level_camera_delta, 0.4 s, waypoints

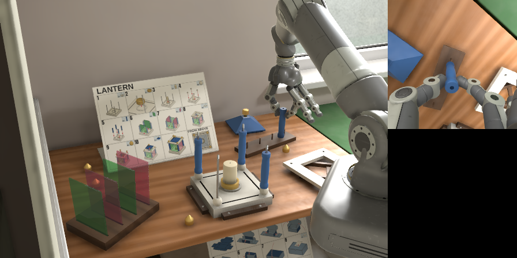R 312 675 1511, 4 100 -3, 79 -5 -62, 16, tips 0 -23 175, 30 120 162, 0 16 178, -30 118 162. Base. Camera 793, 0 44 90, 100 1 0

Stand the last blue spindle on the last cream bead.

R500490500500500500485t500518493i500487509m500470486r500488508 B500500500
